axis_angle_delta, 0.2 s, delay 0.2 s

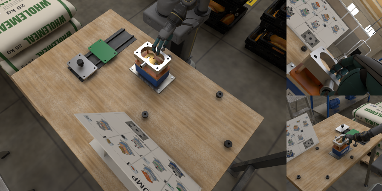R 409 241 984, 33 -2 -94, 94 -1 33, 34, tips 13 17 104, 22 63 105, 4 63 106. Base. Camera 825 564 1603, -30 -32 -90, -70 72 -2

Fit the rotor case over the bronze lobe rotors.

position: 0.0 0.0 -0.5; rotation: -0.40 -0.92 0.00 1.2; gripper: 1.9; thumb: 0.3 3.3 -1.2; index: -0.3 -1.8 -0.5; middle: 0.1 -1.7 -0.7
base: 0.0 0.0 0.0
